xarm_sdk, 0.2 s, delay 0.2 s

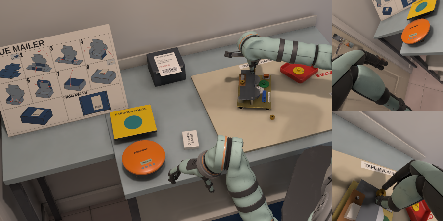R 408 -516 67, 0 0 -100, 4 -100 0, 8, tips 12 25 105, 13 52 105, 5 37 64. L 391 102 194, 0 0 -100, -100 0 0, 81, tips 13 10 103, 18 -89 104, 3 -89 105. Base. Camera 83 775 1222, 33 -62 -71, -92 -39 -8
right.set_servo_cartesian([408.2, -515.9, 67.0, -180.0, 0.2, 2.1])
right.set_gripper_position(81)
right.move_thumb(12.2, 24.6, 104.6)
right.move_index(12.9, 52.5, 104.9)
right.move_middle(5.4, 37.4, 64.1)
left.set_servo_cartesian([391.4, 102.4, 193.6, 179.9, 0.1, -90.0])
left.set_gripper_position(850)
left.move_thumb(12.8, 10.3, 103.3)
left.move_index(17.8, -89.0, 104.3)
left.move_middle(3.4, -89.5, 105.3)
base.move(0.0, 0.0, 0.0)

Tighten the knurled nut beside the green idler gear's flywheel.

right.set_servo_cartesian([408.3, -515.9, 67.0, -179.9, 0.2, 2.1])
right.set_gripper_position(28)
right.move_thumb(0.9, 29.1, 104.7)
right.move_index(24.8, 49.0, 105.0)
right.move_middle(5.4, 37.4, 63.8)
left.set_servo_cartesian([391.6, 102.5, 193.5, 180.0, 0.0, -90.0])
